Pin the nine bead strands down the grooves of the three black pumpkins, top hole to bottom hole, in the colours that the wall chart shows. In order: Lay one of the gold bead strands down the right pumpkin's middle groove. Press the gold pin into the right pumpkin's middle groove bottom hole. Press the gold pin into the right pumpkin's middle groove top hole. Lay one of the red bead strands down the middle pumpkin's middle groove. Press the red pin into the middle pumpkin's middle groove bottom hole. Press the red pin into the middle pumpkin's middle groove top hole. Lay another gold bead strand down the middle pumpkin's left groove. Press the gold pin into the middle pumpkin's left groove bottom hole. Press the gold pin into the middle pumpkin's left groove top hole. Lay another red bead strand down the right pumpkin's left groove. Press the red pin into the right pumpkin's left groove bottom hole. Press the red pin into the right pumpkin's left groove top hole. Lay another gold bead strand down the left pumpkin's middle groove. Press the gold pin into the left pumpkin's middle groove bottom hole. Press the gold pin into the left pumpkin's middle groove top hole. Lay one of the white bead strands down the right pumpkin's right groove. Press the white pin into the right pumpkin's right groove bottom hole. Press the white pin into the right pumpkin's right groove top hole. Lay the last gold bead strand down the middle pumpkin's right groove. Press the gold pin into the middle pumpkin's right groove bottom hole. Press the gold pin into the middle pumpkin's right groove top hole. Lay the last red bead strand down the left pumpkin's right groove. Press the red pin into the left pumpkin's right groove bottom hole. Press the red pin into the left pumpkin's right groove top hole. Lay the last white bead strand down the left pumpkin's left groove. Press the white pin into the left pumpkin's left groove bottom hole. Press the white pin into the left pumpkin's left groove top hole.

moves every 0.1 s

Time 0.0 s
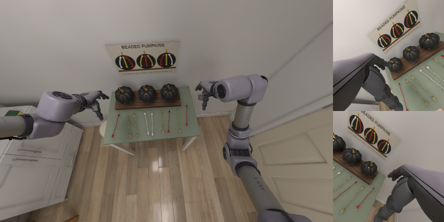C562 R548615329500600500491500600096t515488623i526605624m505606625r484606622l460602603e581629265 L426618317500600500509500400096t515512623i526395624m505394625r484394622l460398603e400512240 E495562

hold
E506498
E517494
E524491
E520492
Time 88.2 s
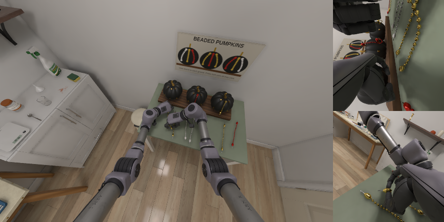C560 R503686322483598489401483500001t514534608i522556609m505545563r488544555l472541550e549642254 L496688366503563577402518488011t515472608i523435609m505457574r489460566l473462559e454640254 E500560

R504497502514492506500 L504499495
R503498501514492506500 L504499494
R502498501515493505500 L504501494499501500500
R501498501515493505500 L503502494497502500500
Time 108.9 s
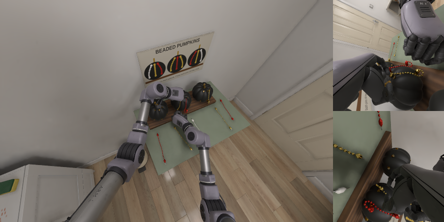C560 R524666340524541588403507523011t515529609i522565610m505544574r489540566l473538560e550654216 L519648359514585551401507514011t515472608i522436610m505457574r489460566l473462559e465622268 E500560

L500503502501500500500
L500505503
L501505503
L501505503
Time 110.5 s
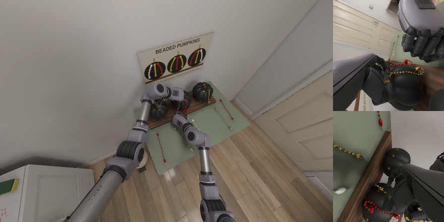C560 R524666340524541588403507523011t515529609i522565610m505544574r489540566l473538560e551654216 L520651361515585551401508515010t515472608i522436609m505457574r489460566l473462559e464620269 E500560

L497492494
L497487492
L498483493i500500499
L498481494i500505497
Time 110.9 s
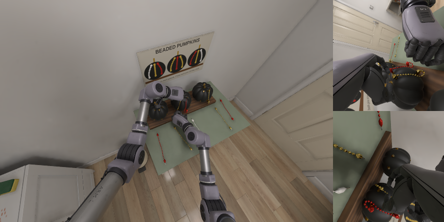C560 R524666340524541588403507523011t515529609i522565610m505544574r489540566l473538560e551654216 L519645357514585551401507515014t515472608i523430613m505457574r489460566l473462559e465623267 E500560

L499484496i500505496
L499490497
L500495499i500502499
R500500500 L500498500
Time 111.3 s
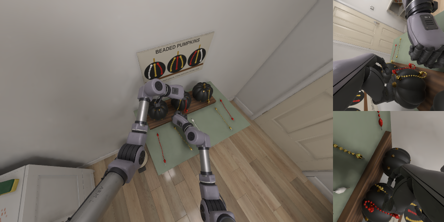C560 R524666340524541588403507523011t515529609i522565610m505544574r489540566l473538560e551654216 L518641356514585551401507515011t515472608i523435610m505457574r489460566l473462559e465623267 E500560

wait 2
B499500501
B494496507
B485488518
B474479531
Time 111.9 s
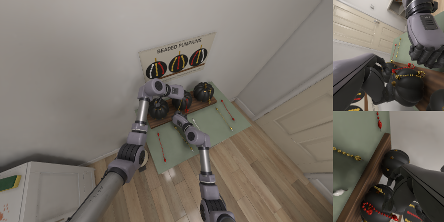C559 R525665340524541588403507523010t515529609i522565610m505544574r489540566l473538560e552653216 L519640357514585551401507514011t515472608i522436610m505457574r489460566l473462559e467623267 E500560

B464472542
B458467550
B454462556
B453461557
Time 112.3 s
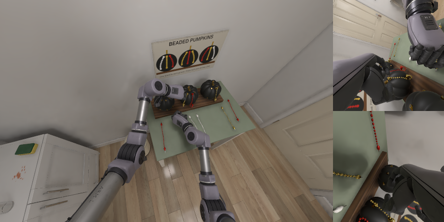C560 R522665337522541588403508521010t515529609i522565610m505544574r489540566l473538560e552653215 L516640354513585551401507512011t515472608i522436610m505457574r489460566l473462559e465622263 E500560

B454463555
B459467550
B466472542
B474479532
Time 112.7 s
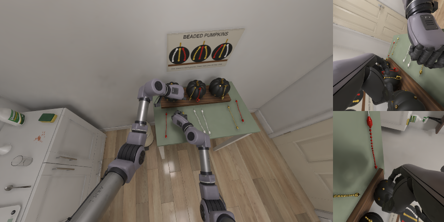C560 R524664340523541588403508522010t515529609i522565610m505544574r489540566l473538560e552652217 L518640357513585551401508513011t515472608i522436610m505457574r489460566l473462559e465622267 E500560

B485488519
hold
hold
hold
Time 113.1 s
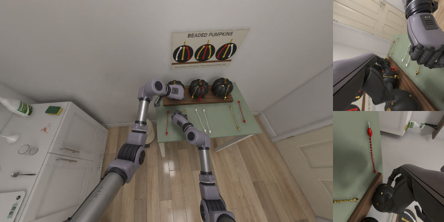C560 R523669340524541588403507523010t515529609i522565610m505544574r489540566l473538560e549657217 L517644357514585551401507515011t515472608i522436610m505457574r489460566l473462559e464626267 E500560

hold
hold
hold
R499503500497500501500 L499504501
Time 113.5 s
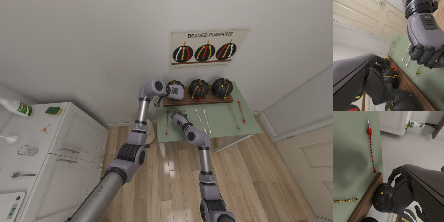C560 R523669340524541588403507523010t515529609i522565610m505544574r489540566l473538560e549657216 L517644357514585551401507515011t515472608i522436610m505457574r489460566l473462559e464626267 E500560

R498506499493499503500 L497508502501499499500
R496508498488499505500 L495513504502498499500
R495510497485500506500 L494516505502497499500
R495511496484500506500 L494518505502497499500
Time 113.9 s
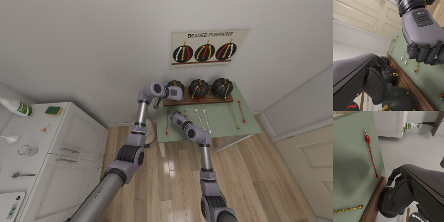C560 R521673339520556580402505521010t515529609i522565610m505544574r489540566l473538560e550657220 L515649358513584553401508512011t515472608i522436610m505457574r489460566l473462559e462628266 E500560

R495511495483500506500 L493519505502497499500
R494511495482500506500 L493518505502497499500
R493510496482500505500 L493518505502497499500
R493509495482500505500 L493518505502497498500
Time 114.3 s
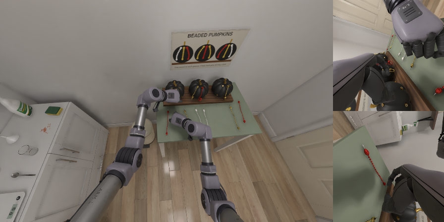C560 R518679336515577563402502520010t515529609i522565610m505544574r489540566l473538560e551655227 L512658361512582556401510508011t515472608i522436610m505457574r489460566l473462559e460631264 E500560

R493509494482500505500 L493517504503497498500
R493509494482501505500 L493518504503497499500
R493508494482501505500 L494518504502497499500
R492507493482501504500 L494517504502497499500
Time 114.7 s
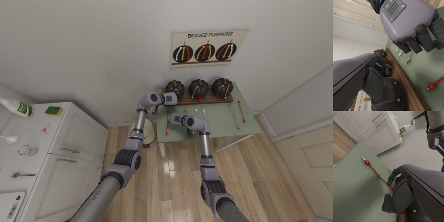C560 R515683333510590543402501521010t515529609i522565610m505544574r489540566l473538560e551652235 L509664362512580559401511504011t515472608i522436610m505457574r489460566l473462559e458633262 E500560

R492507493482501503500 L493517503502497499500
R491507492482502503500 L493517502502497499500
R490506492482502504500 L493517502502497500500
R490506491482502503500 L494517503502496500500
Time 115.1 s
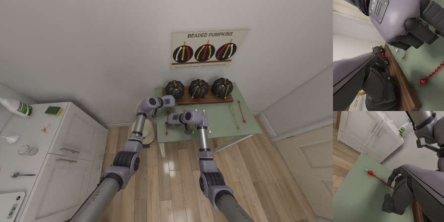C560 R511687328505599513403502523010t515529609i522565610m505544574r489540566l473538560e550649243 L506673364510578562401513499011t515472608i522436610m505457574r489460566l473462559e457635261 E500560

R490506491482501503500 L494516503503496499500
R489506490482502503500 L493517502503496499500
R490506490482502502500 L493517501502497500500
R490507489482502502500 L493516500502497500500
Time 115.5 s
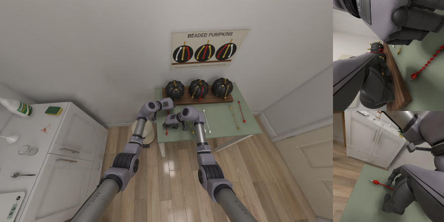C560 R506690322501599485403505525010t515529609i522565610m505544574r489540566l473538560e548645250 L503680365507576565401514494011t515472608i522436610m505457574r489460566l473462559e456636259 E500560

R489507489482502502500 L494516501502496499500
R489507488482502502500 L495517500502496499500
R490507489483502502500 L495516499502496500500
R492505491487502501500 L496513498
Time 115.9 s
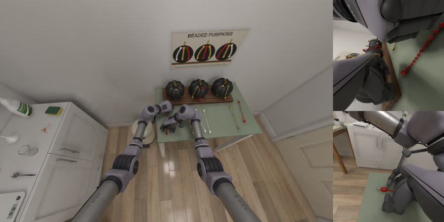C560 R501693316498591459404509526010t515529609i522565610m505544574r489540566l473538560e547639257 L500687365504574568402515489011t515472608i522436610m505457574r489460566l473462559e456638257 E500560

R494503493491501501500 L498510498501498500500
R496501497495501500500
L500501500
R500500500500500500500
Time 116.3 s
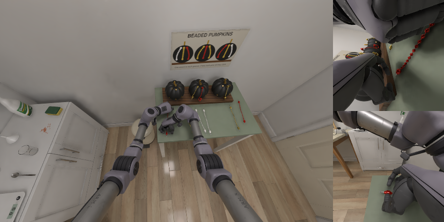C560 R499693314497587451404511526010t515529609i522565610m505544574r489540566l473538560e546637259 L499690365502573568402515487011t515472608i522436610m505457574r489460566l473462559e456639257 E500560

R501500500
hold
L500500500
R500500501
R500501502
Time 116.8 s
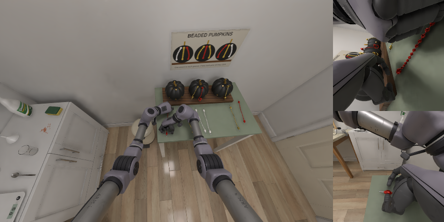C560 R500693314497587451404511526010t515529609i522565610m505544574r489540566l473538560e547637259 L499690365502573568402515487011t515472608i522436610m505457574r489460566l473462559e456639257 E500560

hold
hold
R500500499
hold
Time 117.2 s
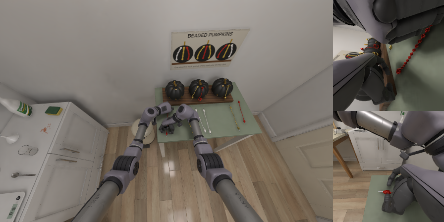C560 R500693314497587451404511526010t515529609i522565610m505544574r489540566l473538560e547637259 L499690365502573568402515487011t515472608i522436610m505457574r489460566l473462559e456639257 E500560

R500501499
R499503500500501500500
R498505499
R499506499500501501500
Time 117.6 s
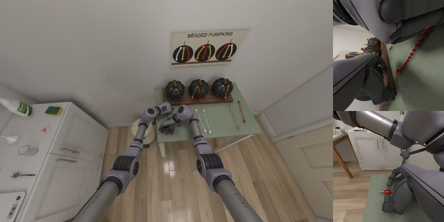C560 R499695314497587451404511527010t515529609i522565610m505544574r489540566l473538560e546637259 L499690365502573568402515487011t515472608i522436610m505457574r489460566l473462559e456639257 E500560

R500506500
R501505501
R500504500
R499505500
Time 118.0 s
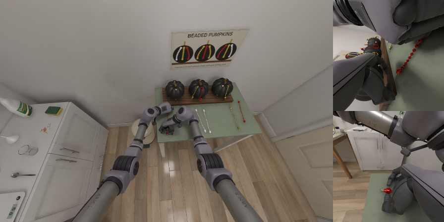C560 R499697314496587451404510527010t515529609i522565610m505544574r489540566l473537560e547637259 L499690365502573568402515487011t515472608i522436610m505457574r489460566l473462559e456639257 E500560

R500505500t500498500
R500505499t500500499i500498499m500500499l500500499
R500505499500500499500t500504498i500495498m500500497r500500497l500500498
Rt500507498i500493498l500500497
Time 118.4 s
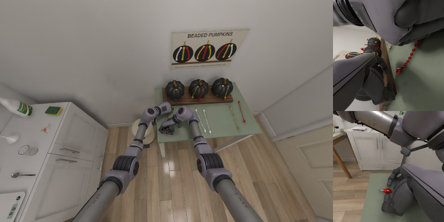C560 R499697314495588452404510527009t516528607i522562608m505544573r489540565l473537558e547637260 L499690365502573568402515487011t515472608i522436610m505457574r489460566l473462559e456639257 E500560

R501504498t500505499i500495499m500500497r500500497
Ri500498501m500500497r500500497l500500498
Rt499497502i500503503m500500497l500500498
Rt499499501i500500501m500500497r500501498l500501499
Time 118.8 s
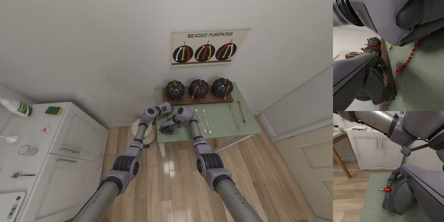C560 R499697315496588453404510527003t517533606i522558607m505544569r489540561l473537555e547637259 L499690365502573568402515487011t515472608i522436610m505457574r489460566l473462559e456639257 E500560

Rt500505499i500496499
Rt500511496i499491496m500500498r500501499l500501499
Rt501513496i499489495m500500497r500501498l500501498
Rr500501497
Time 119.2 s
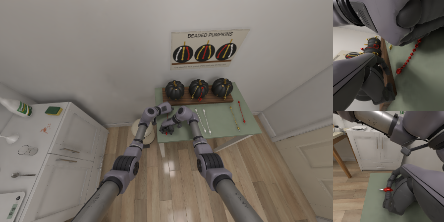C560 R499697314496588452404510527001t516534606i522556607m505544566r488541559l473538554e547637260 L499690365502573568402515487011t515472608i522436610m505457574r489460566l473462559e456639257 E500560

Rm500501497l500501498
R500502499t501512496i499490495r500501498l500501498
R499499499500500500500
R500494501502499501500 L499499500
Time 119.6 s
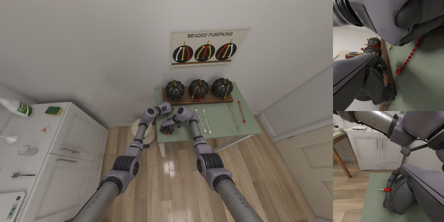C560 R499697314496588452404511527000t516535607i522556608m505545563r488543557l472540551e547637259 L499690365502573568402515487011t515472608i522436610m505457574r489460566l473462559e456639257 E500560

R502489504504498503500t501510496i499491496m500500499r500500499l500501499 L498497502
R506487506506496504500t502506498i500494498 L497495503
R509486507509493505500t502503499i500496499 L496492503500500499500
R509487507512492506500 L496493502501499499500
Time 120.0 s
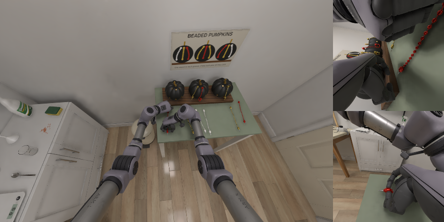C560 R501692317494592461402503522001t515535608i522556609m505545563r488543556l472541551e548638258 L498687366503573568402515487011t515472608i522436610m505457574r489460566l473462559e455638257 E500560

R508489507513492507500 L498496501
R508491505513492507500t501506497i499494497 L500498499501500499500
R506492504513491507500 L501499498
R504494503514491506500 L502501497501500500500
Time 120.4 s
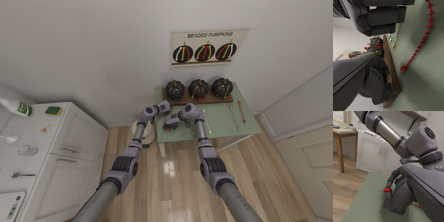C560 R504688320487597479401489508001t515534608i522556609m505545563r488543556l472541551e551641255 L498686366503572569402517487011t515472608i522436610m505457574r489460566l473462559e455639256 E500560

R504496502514492506500 L503502496501500500500
R504496501514491506500 L504503495501500499500
R503497501514491506500 L504502495
R502497502513492506500 L504502496
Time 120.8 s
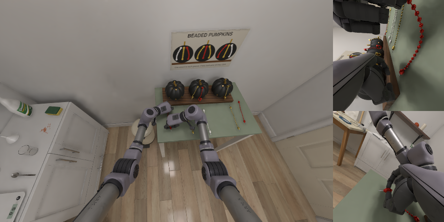C560 R505686322480598499402480491001t515534608i522556609m505545563r488543556l472541551e553644252 L499687364504571570402518487011t515472608i522436610m505457574r489460566l473462559e456641254 E500560

R503498501513492506500 L504502496500500501500
R503498501514492506500 L504503494
R503498501515492506500 L505505493
R502499501514492506500 L505507494499500501500
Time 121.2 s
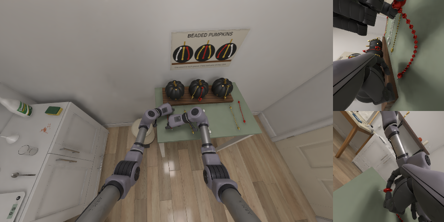C560 R506685323470594516407475475001t515534608i522556609m505545563r488543556l472541551e555646248 L501688361503571570402517487011t515472608i522436610m505457574r489460566l473462559e457642252 E500560

R502500501514492505500 L505508494498500501500
R501500501512493504500 L504507494
R500501499509495504500 L503507495499500501500
R500501500506497503500 L502505497499500501500
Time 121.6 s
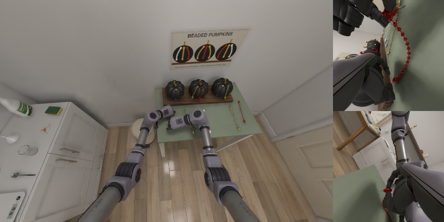C560 R506684324461588529412474461001t515534608i522556609m505545563r488543556l472541551e556647246 L503692359502573569402515487011t515472608i522436610m505457574r489460566l473462559e458643250 E500560

hold
hold
R500500500
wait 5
L500501500
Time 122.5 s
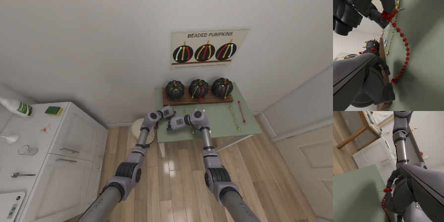C560 R506684324460587530413474459001t515534608i522556609m505545563r488543556l472541551e556647246 L503692359502573568402515487011t515472608i522436610m505457574r489460566l473462559e458643250 E500560

L499503500
L499505500500501500500
L499506500
L500505500
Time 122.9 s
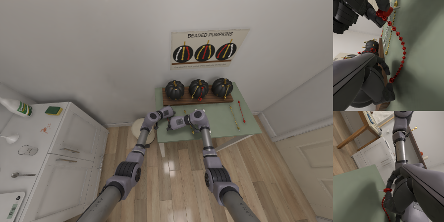C560 R506684324460587530413474459001t515534608i522556609m505545563r488543556l472541551e556647246 L503694359502573568402515488011t515472608i522436610m505457574r489460566l473462559e458642251 E500560

L500506500
L501505500
L500505500
L500505500
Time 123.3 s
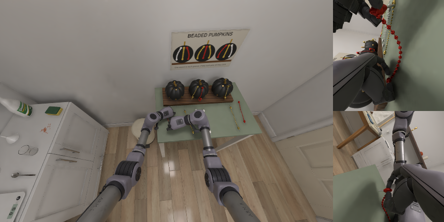C560 R506684324460587530413474459001t515534608i522556609m505545563r488543556l472541551e556647246 L503696359503573568402515488010t515472608i522436609m505457574r489460566l473462559e458642252 E500560

Lt500500501
Li500499501
Lt501500501
Li500498502
Lt501499501i500501502
Lt501496500i500503501
Li500504501
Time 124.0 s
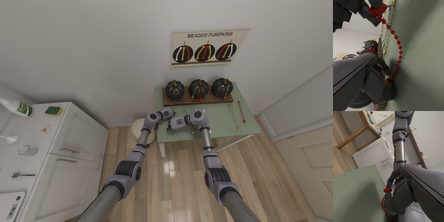C560 R506684324460587530413474459001t515534608i522556609m505545563r488543556l472541551e556647246 L503696359503573568402515488007t515469608i522438609m505457574r489460566l473462559e458642252 E500560

Lt501496500i500504501
Rt502506498 Li500504501
Lt500498500i499504501
Lt500498500i500504501
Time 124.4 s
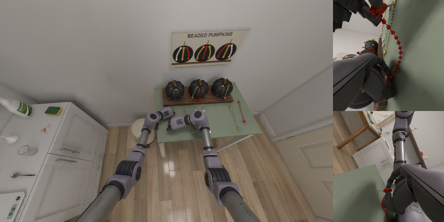C560 R507684324460587530413474459001t515534608i522556609m505545563r488543556l472541551e556647246 L503696359503573568402515488003t515466608i522441609m505457574r489460566l473462559e458642252 E500560

Lt500497500i500504501
Lt500501500i500501500
Lt501495497i500505497m500500498r500500499l500500499
Lt502490494i499510494m500500497r500500497l500500497
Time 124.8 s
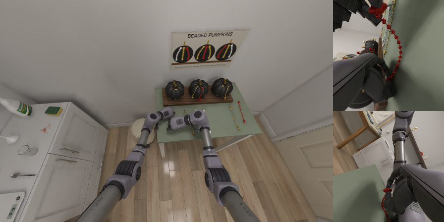C560 R506684324460587530413474459001t515534608i522556609m505545563r488543556l472541551e556647246 L503696359503573568402515488001t515465608i522442608m505456573r489460565l473462559e458642252 E500560

Lt502487494i499512494m500500497
Li499511495m500500497r500500497
Li499512495m500500497r500500497l500500498
L498503498t502488494m500500497l500500498
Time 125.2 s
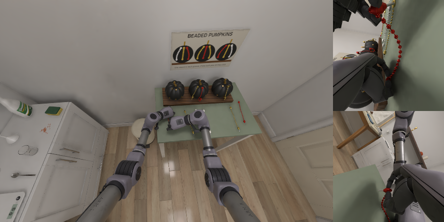C560 R506684324460587530413474459001t515534608i522556609m505545563r488543556l472541551e556647246 L503696359503573568402515488000t515465608i522442608m505456569r489460561l473462556e458642252 E500560

L498500499i499512494m500500497r500500497l500500498
R500500499501499500500 L499495499499500500500t503487494m500500497r500499497l500499498
R501498500503497499500 L500489499498500499500t503488494m500500497l500499498
R503497501506495499500 L503485500496500497500t503492496i500508496m500500497r500499498l500499498
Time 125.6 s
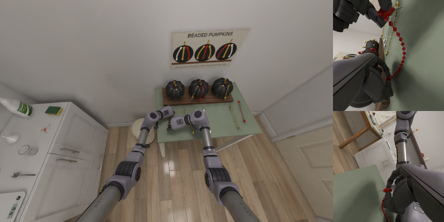C560 R507684324460586532414476456001t515534608i522556609m505545563r488543556l472541551e556647246 L503693359503574567402516487000t514464608i522443609m505456565r488459558l473461553e458642251 E500560

R505494503509492498500 L505486500492500496500t502495498i499505498m500500497r500499498l500499498
R506493502512490498500 L506486500490500495500m500499498
R507493503513489498500 L506485500489500494500r500499499l500499499
R507494502513489498500i500493496 L506486499489500494500r500499499
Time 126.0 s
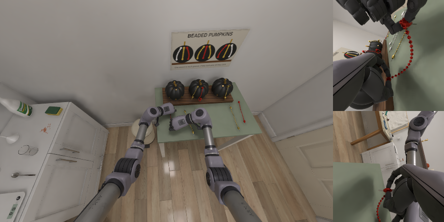C560 R509681325457580541421488440001t515534608i522556609m505545563r488543556l472541551e558647246 L506687358510583555404522484001t515465608i522443609m505455563r488458556l472460551e458640254 E500560

R507492503513489497500 L506484499489499495500
R506492503513489497500 L506484498488499495500
R506492503514489498500 L507483498488499495500
R507493503513489498500 L507484497488499495500
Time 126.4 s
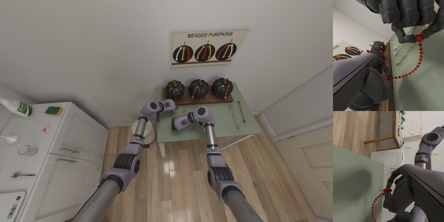C560 R512677327452572549432505427001t515534608i522556609m505545563r488543556l472541551e559647247 L509680357515591540406525478001t515465608i522443609m505455563r488457555l472460551e457637259 E500560

R507493502513489497500 L507483497488499495500
R507493503513489497500 L507483497488499496500t502494498i499506497
R506493503513489498500 L507483496489499496500
R507492502513489498500 L507483495489499495500
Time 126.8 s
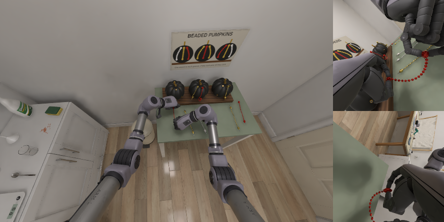C560 R515673328445564554446523419001t515534608i522556609m505545563r488543556l472541551e561646247 L513673354521595524408527472001t515465608i522443609m505455563r488457555l472460551e458633263 E500560

R507493502513489498500 L506482495488498496500
R507493503513489498500t501506498i500495498 L506482496488498496500
R507492503514488497500 L507481496488499496500
R507492503514489497500 L507482495488499496500
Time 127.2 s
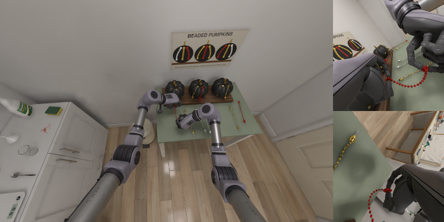C560 R518670330438554557462542418001t515534608i522556609m505545563r488543556l472541551e563646248 L516665351527596507410527465001t515465608i522443609m505455563r488457555l472460551e458629266 E500560

R507492503513489498500 L506481494488498496500
R507493503513489498500 L506482494488498496500
R507492503514489497500 L507481494488499496500
R507492503513489497500 L507481494488499496500
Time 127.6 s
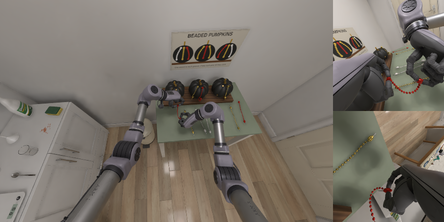C560 R520666331431546556475558422001t515534608i522556609m505545563r488543556l472541551e566646248 L518658348532595493413526459001t515465608i522443609m505455563r488457555l472460551e459625270 E500560

R507492503513489497500 L506481494488498496500
R506493503512490498500 L506484494489498497500
R504495502509492498500 L505487495492499498500
R503496501506495499500 L503491497495500498500
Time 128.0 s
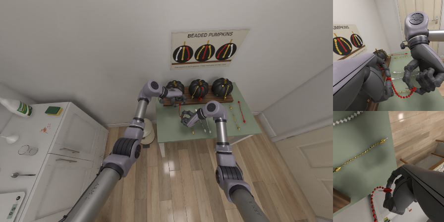C560 R522663332424539552490572431001t515534608i522556609m505545563r488543556l472541551e568645248 L521650345537590478415523453001t515465608i522443609m505455563r488457555l472460551e460622272 E500560

hold
L500499500499500500500
L500500500
hold
